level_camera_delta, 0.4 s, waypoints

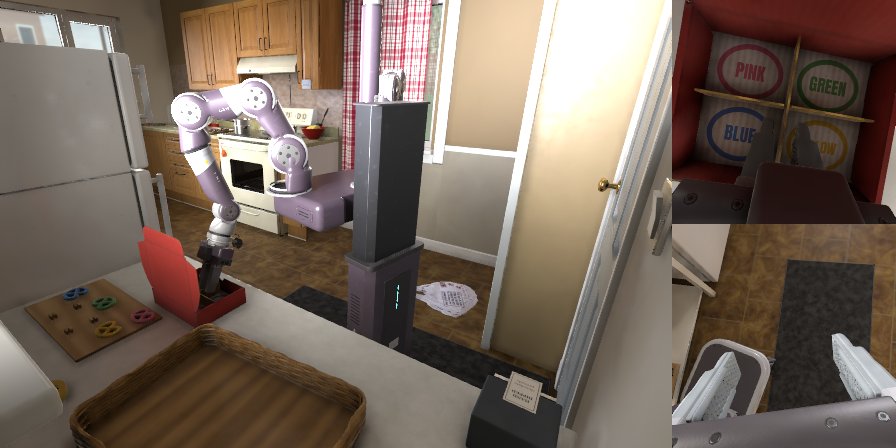R 108 438 1484, -50 85 17, 31 0 95, 94. L -362 526 881, -24 91 -34, -81 0 58, 22. Base. Camera 566, 0 36 93, 100 -1 0

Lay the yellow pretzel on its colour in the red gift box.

R501500500 L506367475511528489500 B500500500
